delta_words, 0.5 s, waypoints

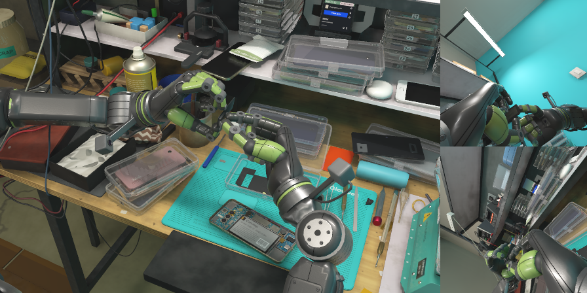R 17 415 571, -87 -26 41, 42 1 91, 0, tips 15 37 124, 17 55 125, 7 45 63, -10 43 56, -22 42 50. L 10 415 579, 88 19 -43, -14 98 13, 18, tips 17 -24 107, 17 -70 108, 6 -43 74, -10 -40 66, -21 -39 60. Camera 642, 0 63 78, 100 0 0

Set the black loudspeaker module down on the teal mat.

R right 0 open 1t501509497i501490496m500500500r500500500l500500500 L right 2 down 1 tipaway 0 close 5t501495500i501505500m500500500r499500500l501500500
